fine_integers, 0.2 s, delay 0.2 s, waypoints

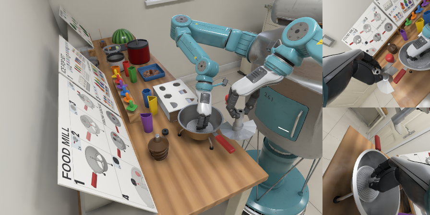R 436 -123 845, 15 -10 -98, 56 83 0, 14, tips 15 31 125, 24 59 125, 6 61 125. L 432 48 1032, -1 0 -100, -97 25 1, 13, tips 14 -33 124, 24 -60 125, 6 -61 126. Base. Camera 798 333 1404, -31 -71 -63, -89 46 -8
43610,-12251,84508,8698,28365,-756,1393,1473,3118,12488,2384,5942,12499,605,6079,12539,43161,4767,103215,19217,-24784,-46,1282,1394,-3272,12437,2360,-6010,12478,617,-6099,12578,0,0,0

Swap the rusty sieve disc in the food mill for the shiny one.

43631,-12287,85179,8536,28406,-813,2911,1470,2196,12439,2382,6968,12497,608,7049,12543,43170,4760,103279,19148,-24839,-20,80,1671,-5287,11757,2206,-5056,12119,574,-5008,12095,1,1,0
